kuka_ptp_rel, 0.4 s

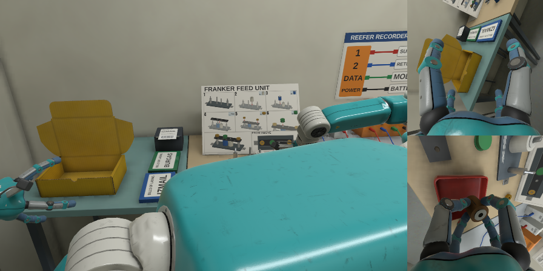R joints 76 74 -71 135 -115 89 -32, 420 -289 75, 42 -18 -89, 30 -90 32, 30, tips 0 -20 123, 22 0 123, 0 24 123, -21 0 123. L joints 2 42 48 123 -82 88 -129, 373 426 182, 69 -62 -37, -71 -68 -19, 126, tips 0 73 123, 73 0 123, 0 -73 123, -73 0 123. Torso joints 398. Base. Camera -232 238 532, 88 -27 -40, -31 -95 -3

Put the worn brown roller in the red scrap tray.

R: PTP_REL {A1 -2.21, A2 -1.19, A3 -3.39, A4 -0.18, A5 -4.84, A6 -2.03, A7 1.71}
R: GRIP(15.6)
R: SET_index({index_x 0.9, index_y 0.0, index_z -1.0})
R: SET_middle({middle_x 1.0, middle_y 0.0, middle_z 0.0})
L: PTP_REL {A1 -0.04, A2 -0.05, A3 0.02, A4 0.00, A5 0.00, A6 0.01, A7 -0.06}
